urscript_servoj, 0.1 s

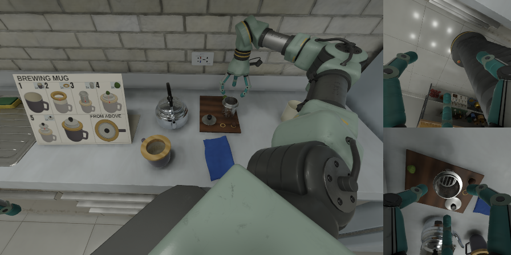R joints 124 85 -121 86 -125 113 22, 380 -607 161, 0 0 -100, -52 85 0, 80, tips 0 -48 146, 41 24 146, -41 24 147. L joints 110 50 -88 129 -108 116 -42, 362 206 253, 0 0 -100, 12 -99 0, 117, tips 0 67 147, 57 -33 147, -57 -33 147. Torso joints 421. Base. Head -44 48. Camera 82 -56 574, 48 -46 -75, -69 -72 0
servoj([2.1556, 1.4793, -2.1133, 1.5056, -2.1735, 1.9680, 0.3874]) # right
rq_move(112) # right
set_thumb([0.000, -0.048, 0.146]) # right
set_index([0.041, 0.024, 0.146]) # right
set_middle([-0.041, 0.024, 0.147]) # right
servoj([1.9221, 0.8667, -1.5404, 2.2510, -1.8904, 2.0317, -0.7270]) # left
rq_move(45) # left
set_thumb([0.000, 0.067, 0.147]) # left
set_index([0.057, -0.033, 0.147]) # left
set_middle([-0.057, -0.033, 0.147]) # left
set_torso([0.421])
set_base([0.000, 0.000, 0.0000])
set_head([-0.7615, 0.8462])

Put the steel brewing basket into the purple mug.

servoj([2.1315, 1.4819, -2.1187, 1.5094, -2.1527, 1.9257, 0.4109]) # right
set_thumb([0.000, -0.048, 0.147]) # right
set_middle([-0.042, 0.024, 0.147]) # right
set_thumb([0.000, 0.066, 0.147]) # left
set_index([0.058, -0.033, 0.147]) # left
set_middle([-0.058, -0.033, 0.147]) # left
set_base([0.000, 0.000, 0.0003])
